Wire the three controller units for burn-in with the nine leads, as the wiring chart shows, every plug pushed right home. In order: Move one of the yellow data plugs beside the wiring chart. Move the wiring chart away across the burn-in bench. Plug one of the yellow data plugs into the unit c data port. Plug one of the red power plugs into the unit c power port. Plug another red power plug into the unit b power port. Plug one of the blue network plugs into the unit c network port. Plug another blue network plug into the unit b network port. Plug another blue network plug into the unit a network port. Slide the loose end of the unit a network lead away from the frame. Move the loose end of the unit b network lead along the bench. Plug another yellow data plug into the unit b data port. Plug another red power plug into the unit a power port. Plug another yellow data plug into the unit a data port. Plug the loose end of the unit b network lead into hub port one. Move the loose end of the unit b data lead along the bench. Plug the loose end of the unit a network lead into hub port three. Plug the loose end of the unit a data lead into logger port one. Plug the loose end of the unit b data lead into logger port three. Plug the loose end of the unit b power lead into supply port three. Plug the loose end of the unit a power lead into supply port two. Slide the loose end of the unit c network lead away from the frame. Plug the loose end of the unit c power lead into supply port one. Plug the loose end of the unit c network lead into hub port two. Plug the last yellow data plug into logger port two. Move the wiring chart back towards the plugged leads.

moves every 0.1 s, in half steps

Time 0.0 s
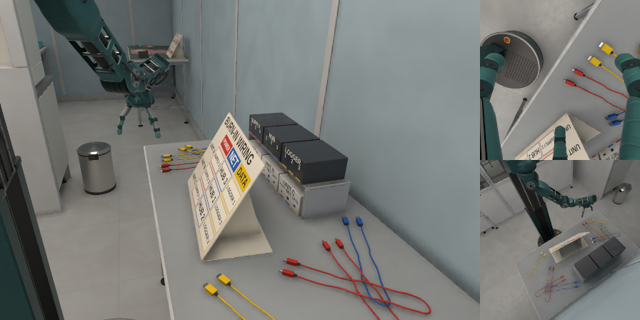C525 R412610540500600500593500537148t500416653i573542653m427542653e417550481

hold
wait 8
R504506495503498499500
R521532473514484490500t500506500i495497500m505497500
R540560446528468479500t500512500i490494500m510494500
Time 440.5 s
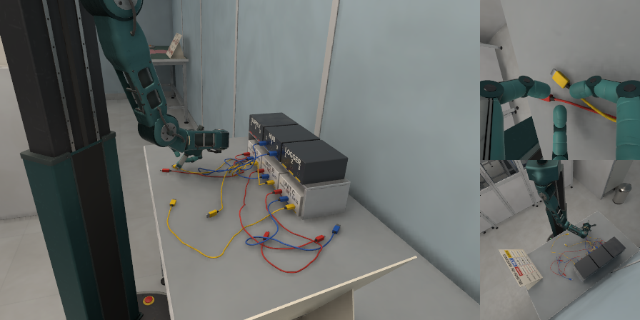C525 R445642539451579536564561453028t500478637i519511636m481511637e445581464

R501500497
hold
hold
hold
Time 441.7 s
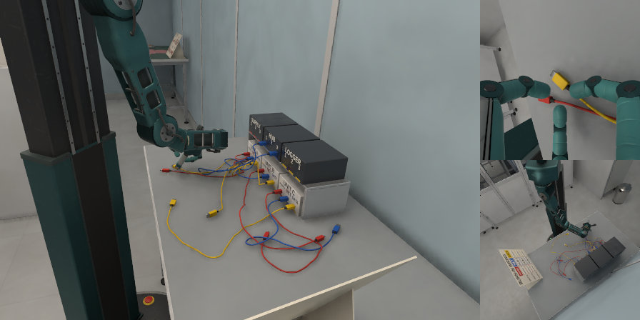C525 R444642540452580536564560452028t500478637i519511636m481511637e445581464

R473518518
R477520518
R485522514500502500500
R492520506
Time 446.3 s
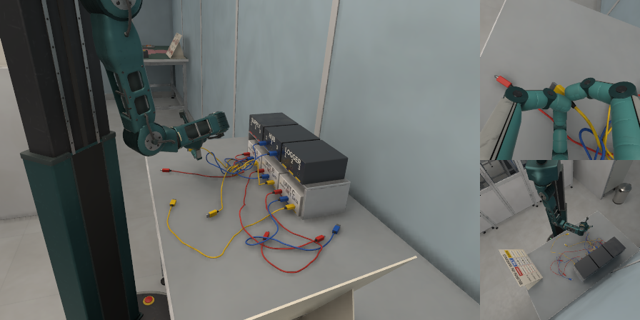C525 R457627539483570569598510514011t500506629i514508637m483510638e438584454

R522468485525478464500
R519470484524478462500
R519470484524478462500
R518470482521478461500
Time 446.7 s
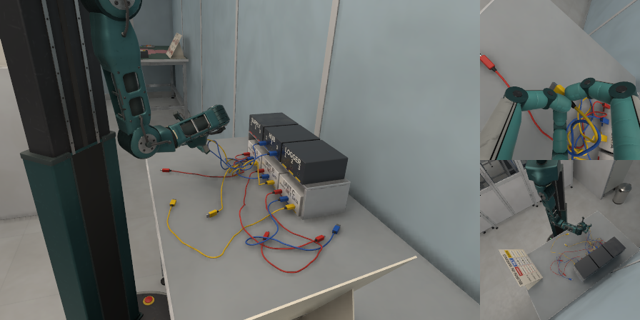C525 R461620535489561579593479529011t500506629i514508637m483510638e435584451

R516472483521478461500
R516472483520478459500
R515474481518476458500
R515476480518476458500
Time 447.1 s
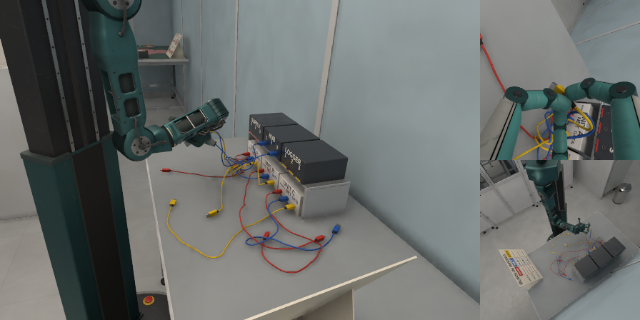C525 R465614532492552585577449539011t500506629i514508637m483510638e433585448

R515478480516478459500
R513480480515478457500
R515482481512476456500
R515486480510476455500
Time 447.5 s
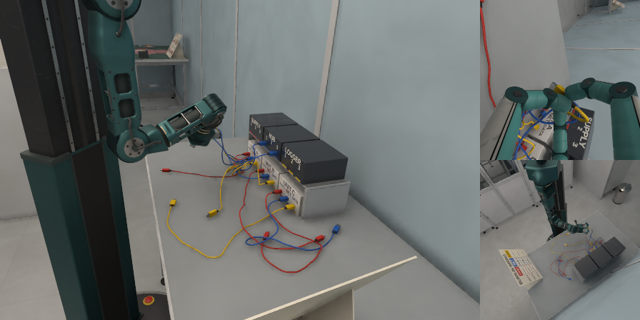C525 R468610528492545589550425543011t500506629i514508637m483510638e430585446

R515488480510478455500
R516492479508478456500
R519494480503478456500
R517496481501478457500
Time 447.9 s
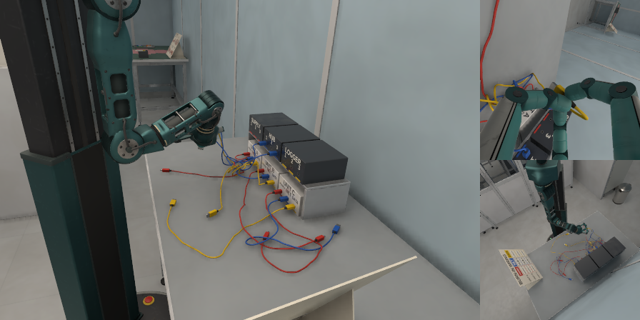C525 R471608523491544589517412545011t500506629i514508637m483510638e427585444

R512500488500486473500
hold
R500500500499500498500
hold
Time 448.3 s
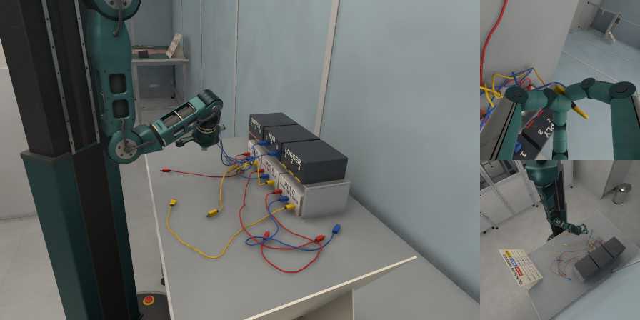C525 R472608522491545589507411545011t500506629i514508637m483510638e426585443

hold
hold
R500500500
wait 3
R510502489500492482500
R519504480498482463500
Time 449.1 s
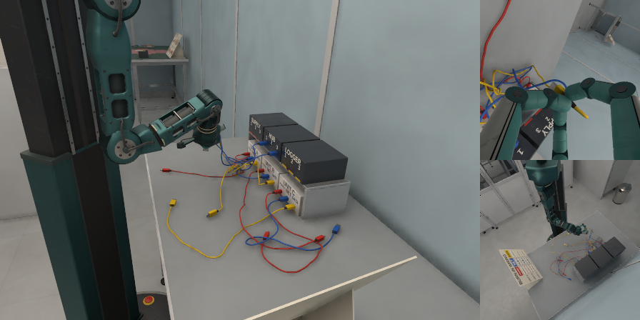C525 R474609521491546589498411546011t500506629i514508637m483510638e426585443

R524506475494476456500
R526508476492476455500
R528512475490478456500
R530514474488478457500
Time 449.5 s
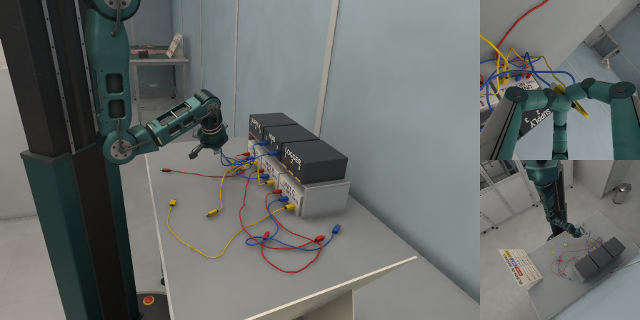C525 R479611516492553584463420547011t500506629i514508637m483510638e424584442

R532514474485478456500
R533514473485478456500
R533516473482478458500
R535516472480478459500
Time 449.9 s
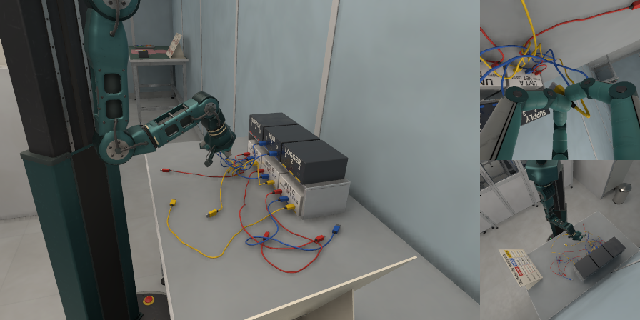C525 R486614510496565576433442546011t500506629i514508637m483510638e422584441

R537514471478478459500
R539514470478480459500
R540514472476480460500
R540512472475480461500
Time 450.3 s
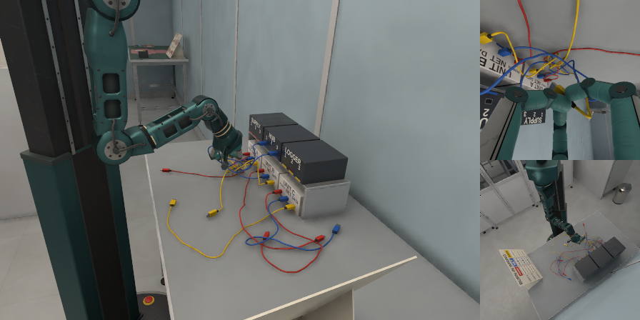C525 R495618503506576564413472541011t500506629i514508637m483510638e421584441

R540510472473480462500
R539510470472480465500
R540506472472480465500
R541504474471480463500
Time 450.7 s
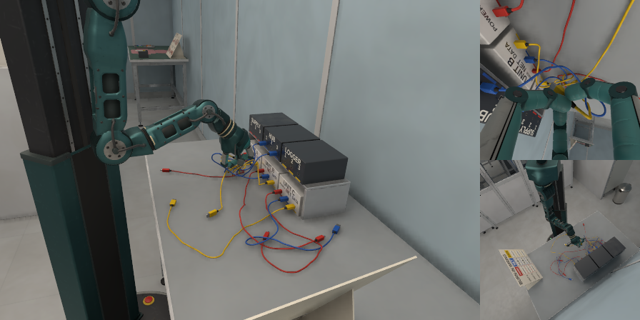C525 R504619497518585550405503530011t500506629i514508637m483510638e421584441

R539502475471480463500
R538500477470480466500
R539496479470480466500
R538494482470480466500
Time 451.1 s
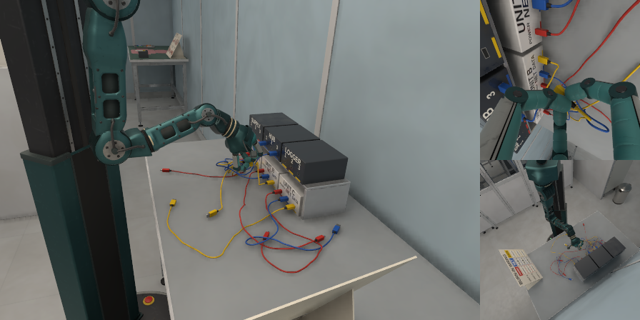C525 R512619492534587535406532511011t500506629i514508637m483510638e420584440

R536494483468480466500
R535492485467480465500
R533488491467478465500
R533488495471480467500
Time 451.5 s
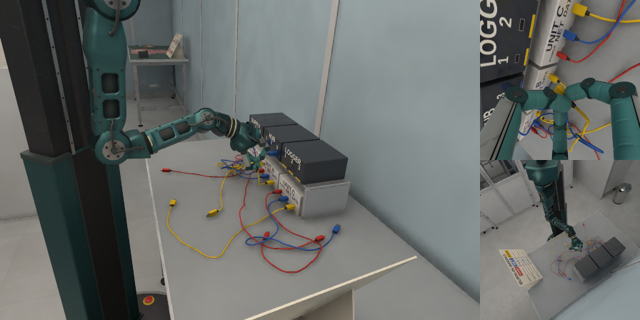C525 R520617489551583521417554487011t500506629i514508637m483510638e420584440

R543490501478484477500
R553494508487490486500
R553496512495496494500
R544500512
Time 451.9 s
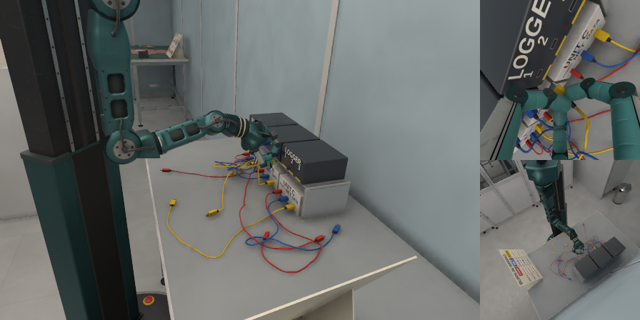C525 R530616491557580517423560477011t500506629i514508637m483510638e426585443

R524500508
R508500503
hold
hold
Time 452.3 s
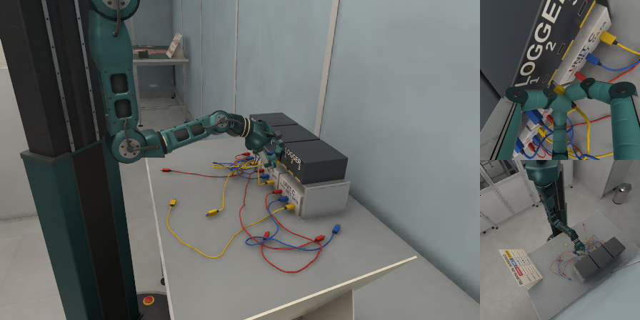C525 R532616492557580518423560478011t500506629i514508637m483510638e428585445

hold
hold
hold
hold
hold
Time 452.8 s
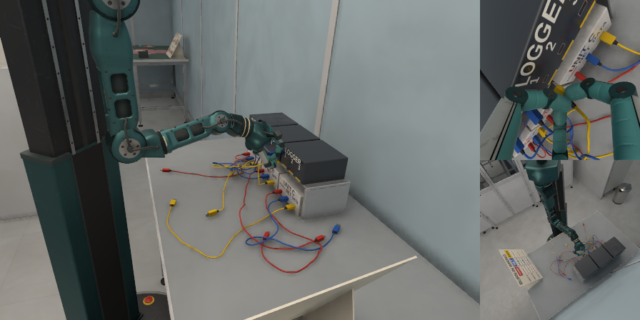C525 R532616492557580518423560478011t500506629i514508637m483510638e428585445

hold
hold
hold
R510500502495498503500
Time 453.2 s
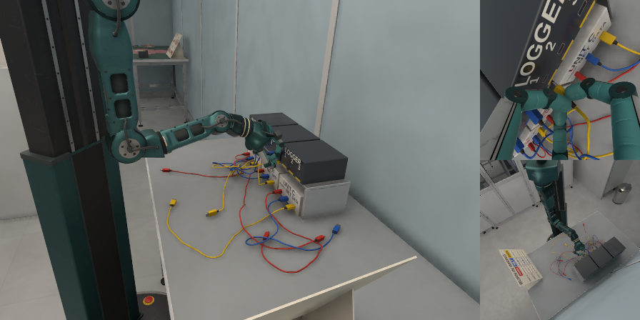C525 R532616492557580517423560477011t500506629i514508637m483510638e428585445

R520498504492496506500
R520498504494496505500
R512500503
R511500504
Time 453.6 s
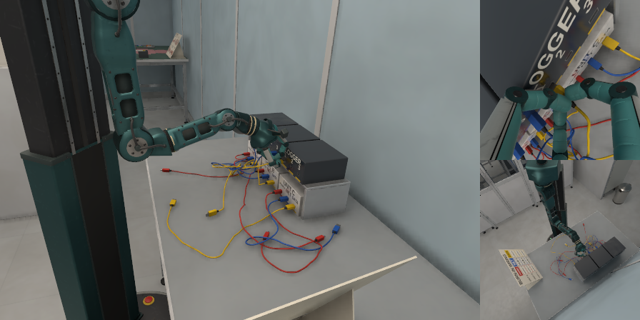C525 R536616492554583515422556474011t500506629i514508637m483510638e433585447

R508498503
R508500503
Rt500499501
hold
hold
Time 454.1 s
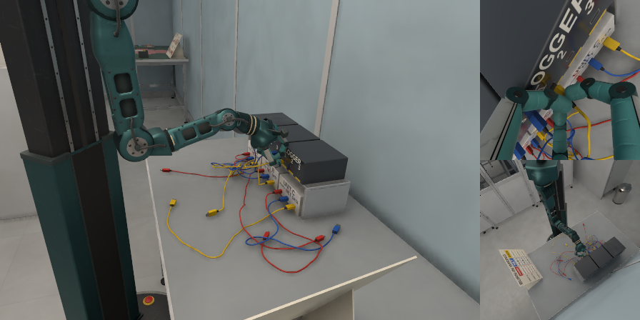C525 R536616492555582516422557474012t500507629i514508637m483510638e433585448

hold
Rt500504497i478487480m524486479
R506502504499500498500t500510491i471483469m530482468
R506502504500500496500t500510491i471483468m531482467
R506500504504500494500t500506495i471483468
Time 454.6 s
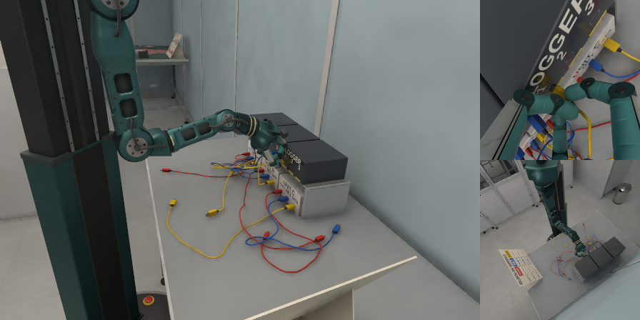C525 R536616492556581515423558474018t500516621i513508637m482510638e433585447

R508498503505500491500t500500501
R509496505505500491500t500498503
R512496506502498490500
R514496506502498490500t500500501
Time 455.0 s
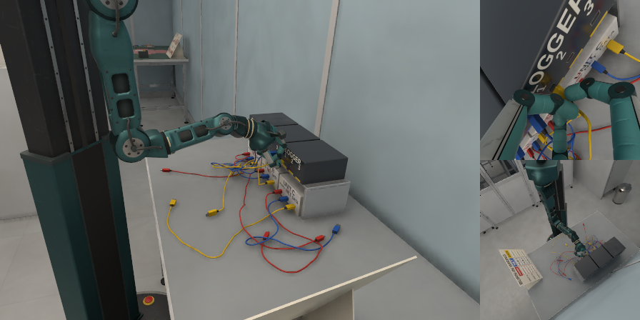C525 R536616492560578517426563475017t500515623i513508637m482510638e431585447

R519494507504500489500t500501499
R522494509506500488500
R522496509504500489500
R522496509502500490500
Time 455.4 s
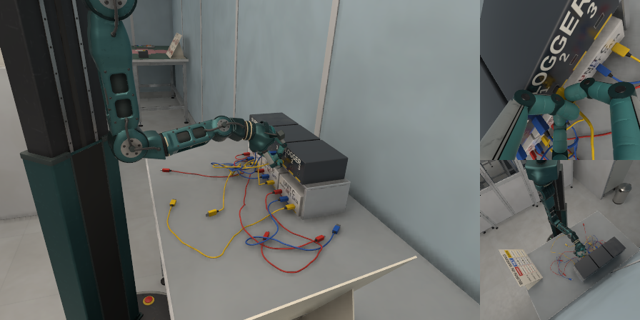C525 R537616493565574519430568477018t500516622i513508636m482510637e430585446

R520496510
hold
hold
hold
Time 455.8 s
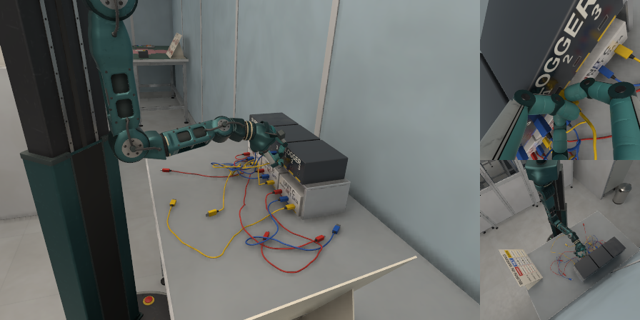C525 R538616493566573519431569477018t500516622i513508636m482510637e431585446

hold
R515496504503500492500
R514496502506500484500
R514496502505500482500
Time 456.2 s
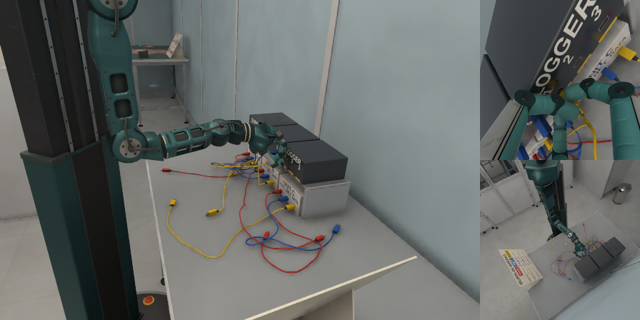C525 R538615493570568520435573478018t500516622i513508636m482510638e430585446

R515498504505498482500
R518498505504500485500t500499501
R520496506505500487500
R524494508504500489500
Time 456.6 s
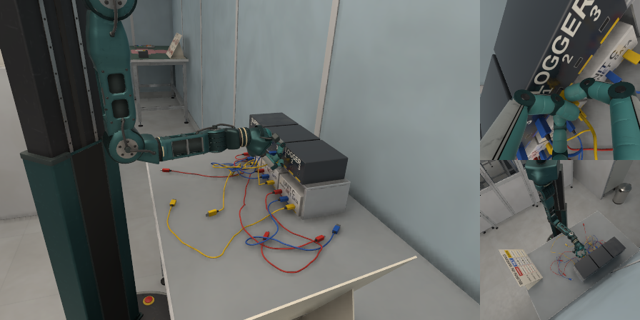C525 R538615493576561523442579480017t500515622i513508636m482510637e428585445

R527494509
R528494511500500496500
R528494511
R529494510
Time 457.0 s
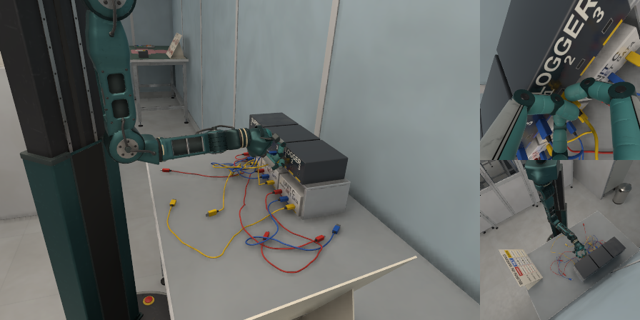C525 R539615493577560523443580480018t500515621i514508636m482510637e429585445

hold
hold
hold
R527494509502502495500
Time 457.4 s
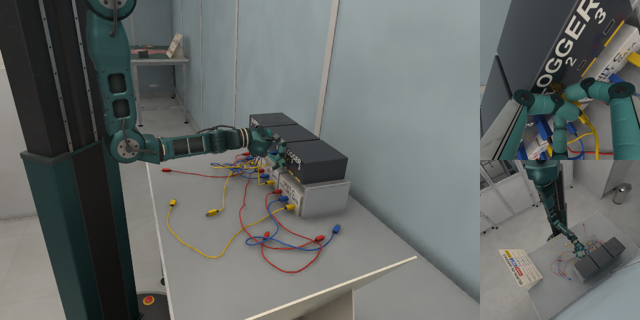C525 R539615493577560523443580480018t500515621i514508636m482510637e429585445

R529494510503502492500
R532494511502500490500
R533492513503500492500
R529492510
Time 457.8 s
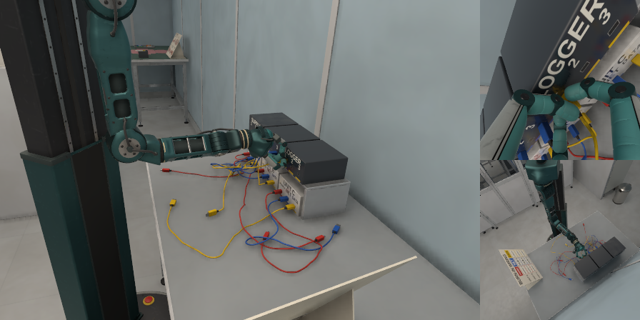C525 R540615494579557524446582481018t500515620i514508636m482510637e429585446

R531492509501502493500
hold
hold
Rt500499504
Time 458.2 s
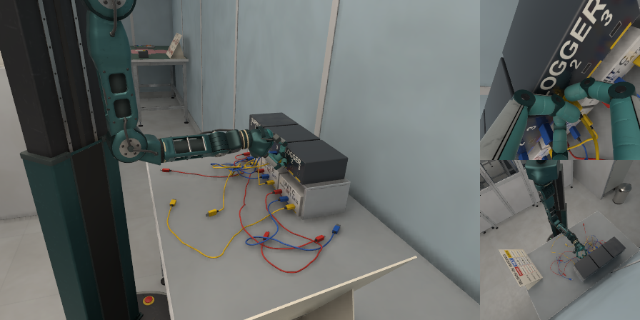C525 R541615494579556524447583481018t500516619i513508636m482510637e430585446

hold
Rt500498506
hold
Rt500497506i472484471m531482470
R523496507t500494509i475486477m528484476
R518496505t500492510i479488482m524486481
R513498505501500497500t500490512i483490487m520489486
R510500502t500488513i488493491m515491490
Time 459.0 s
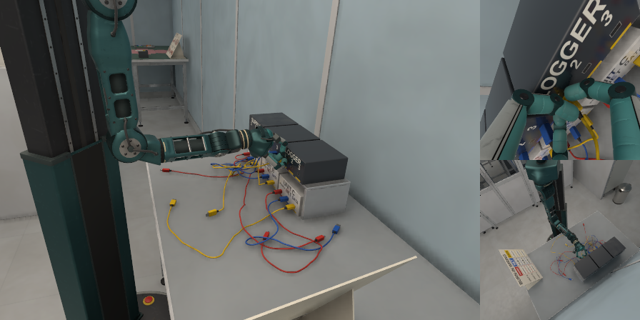C525 R541615494580556524448583482016t500514620i513508637m482510638e430585446

R504500500500500500500t500487514i492495495m510494494
R499500498499500503500t500491507i494497496m508495495
R494502496498500505500t500490507i495497496
R488500494497500508500t500491507i496498496m507496495
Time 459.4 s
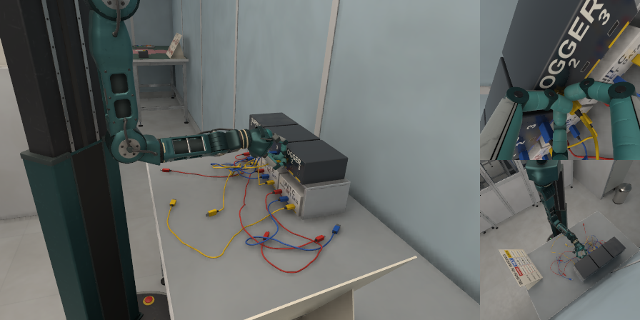C525 R540615494579557524446582482011t500507629i513508637m482510638e428585445

R485500492495500509500t500492506i496498497m506497496
R482500491496500511500
R480500490494500512500t500492503i499499498m504498497
R478500491495500513500t500485503i503502499m501500498
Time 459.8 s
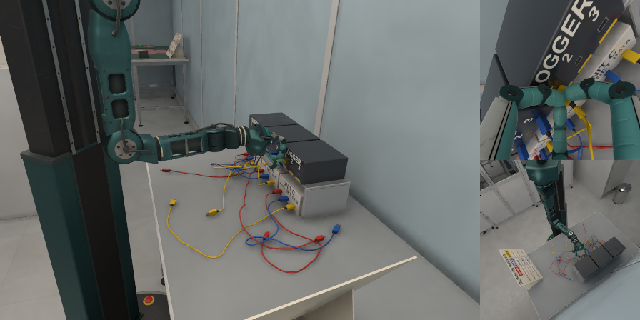C525 R537615492575563522441578480008t500498635i513508637m482510638e426585444

R477498489495500513500t500480502i506503499m499501498
R478496491495500513500m498501499
R479494494495500513500
R481492498496500511500
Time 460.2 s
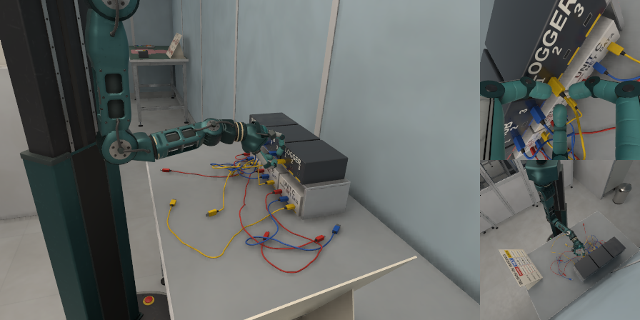C525 R532614490569570520434571478026t500479637i519511636m482511637e424584442

R488496499
R496498500499498503500
hold
R500500500500500500500
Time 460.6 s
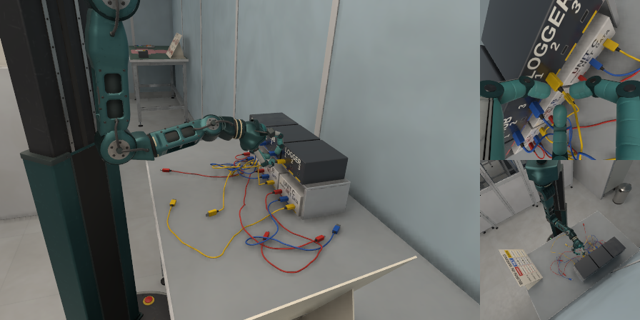C525 R530613490566572520432569476027t500478637i519511636m481511637e423584442

hold
hold
R478488491
R454478478498502501500
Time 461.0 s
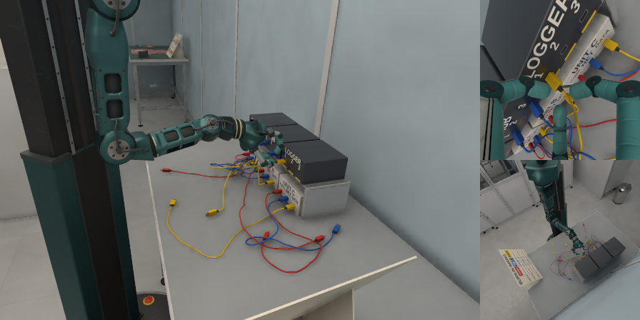C525 R529613490567572519432569477027t500478637i519511636m481511637e422584441

R440476458490512511500
R438480441481524525500
R438484437476532534500
R437490439475534541500
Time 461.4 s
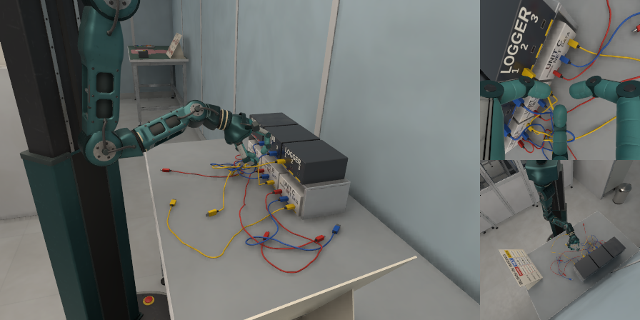C525 R516609478557582502420556480027t500478637i519511636m481511637e416583436

R437496448475534545500
R435504458479534548500
R435514467480534550500
R439526474480532550500
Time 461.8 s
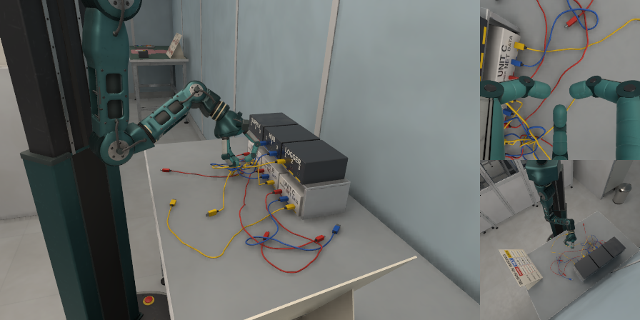C525 R502610468526594479403525495027t500478637i519511636m481511637e423584440

R445540482481532549500
R453552490481534549500
R464570495481534549500
R476584501482534546500
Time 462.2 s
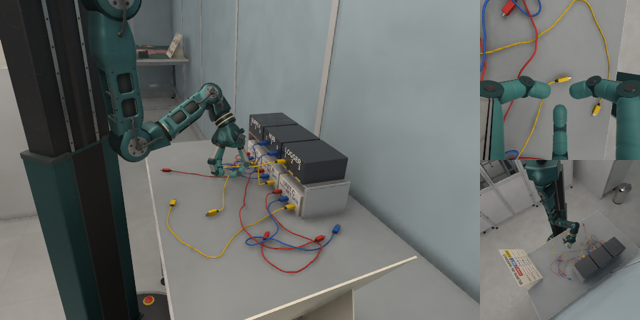C525 R490621465486592464402492517027t500478637i519511636m481511637e432585448

R487596504484532541500
R497600508484530536500
R501578506488522526500
R501538502494512512500
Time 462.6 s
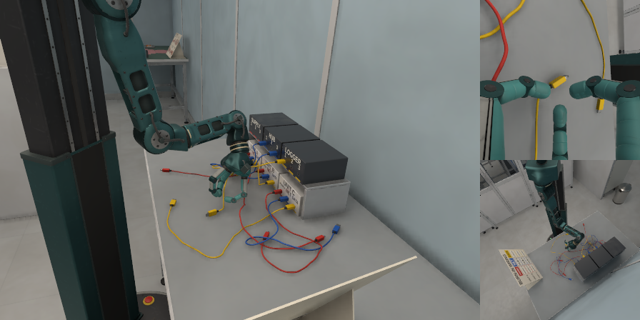C525 R488639466455580461413470539027t500478637i519511636m481511637e445583457

hold
hold
R497500499
R494508496500504500500
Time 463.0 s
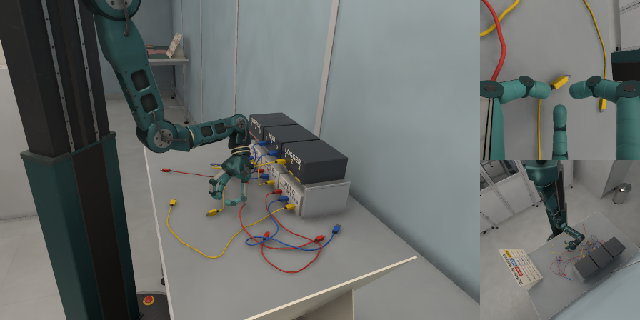C525 R488640466454580461414470540027t500478637i519511636m481511637e446582457

R482520491498516501500
R479526488498522501500
R481524489498516501500
R485520492
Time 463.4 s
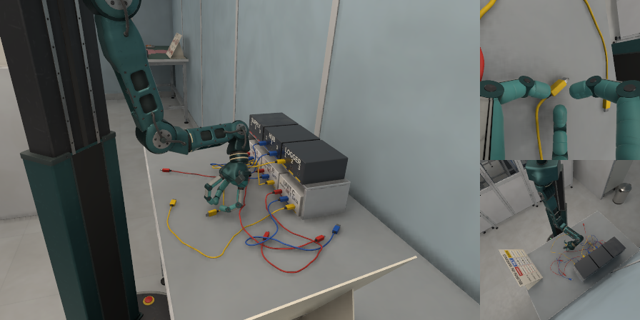C525 R484645464449579466419470550027t500478637i519511636m481511637e445583456

R488518493500502500500
R491518495
R496516497
R500512500
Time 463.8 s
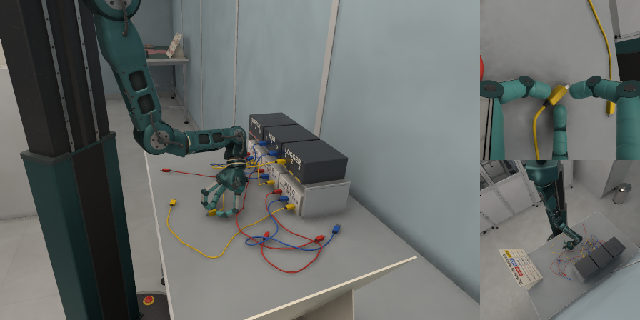C525 R482649463449579466420470551027t500478637i519511636m481511637e444583456

hold
hold
hold
Rt500506500i496498500m505497500
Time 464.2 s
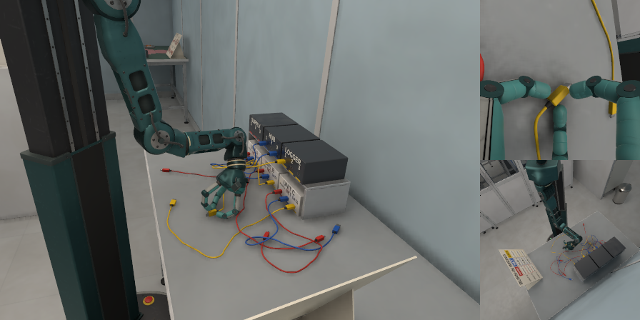C525 R482649463449579466420470551027t500478637i519511636m481511637e444583456

hold
Ri496498500
Rt500504500i496498500m505497500
Rt500504500i496498500m505497500
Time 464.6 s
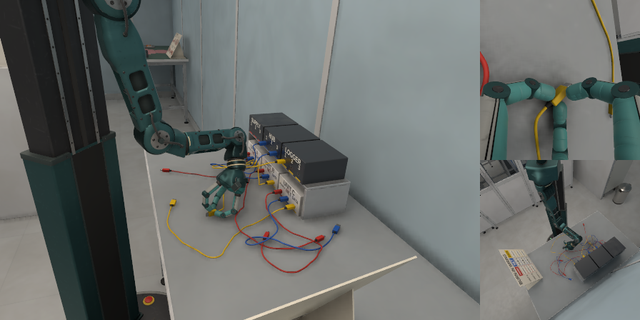C525 R482649463449579466420470551015t500485637i515508636m487508637e444583456

Rt500504500i496498500
Rt500499499i496498500m501500499
Rt500499499i496498500
Ri496498500
Rt500503498i497499498m504498497
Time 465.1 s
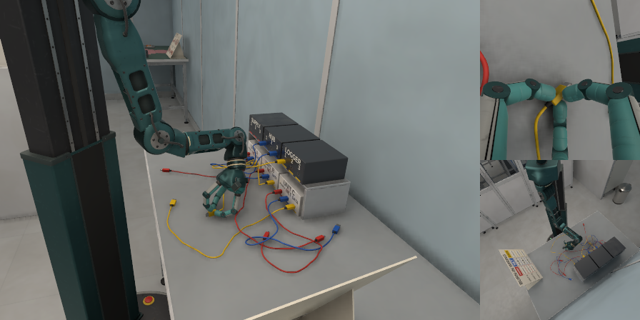C525 R482649463449579466420470551011t500485636i511506637m488507637e444583456

Rt500505498i496498497m506497497
R500502500
Rm506496497
Rt500505497i498499498m507496495
Rt500506497i497498498m508496495
Rt500506496m508495494
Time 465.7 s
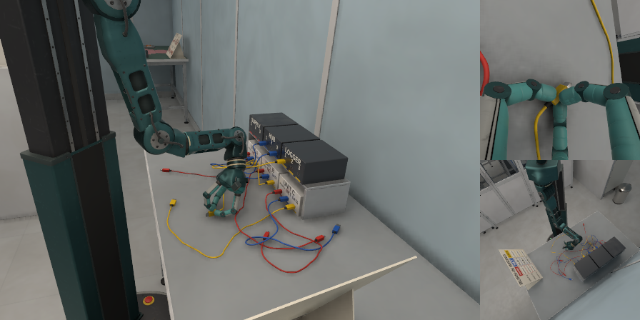C525 R482649463449579466419470551007t500486637i506504633m488507637e444583456

Rt500507496i497498498m509495494
R500488500i497498498m510494493
R500464500
R502436504506498495500t500509495i497498498m512493492
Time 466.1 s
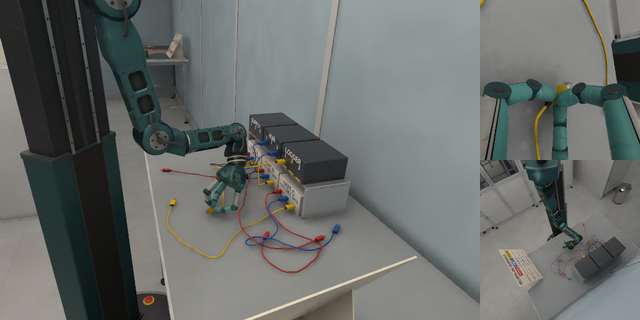C525 R482644463449580467419470551005t500486637i504502631m488507637e444583455

R503412507516494483500t500509494i497498498m512493491
R497402512527496474500t500510493i496498498m513492490
R487408515534504470500i497498498m514492489
R482424518539514475500t500511493i497498498
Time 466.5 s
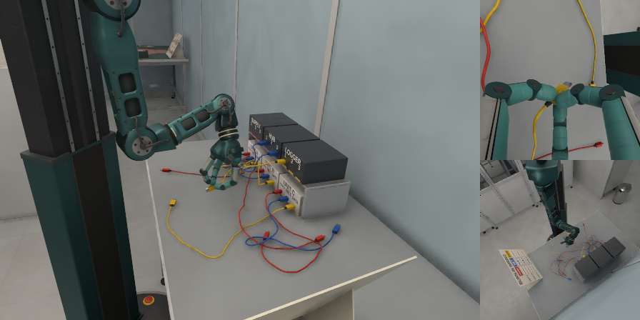C525 R482626467466593485414476545003t500486637i502501630m488507638e434584449

R481440520540522483500t500511492i496498498m515491488
R484456526540528487500t500512491i496498497m516491487
R488468530539532492500m516490486
R492476533539534497500
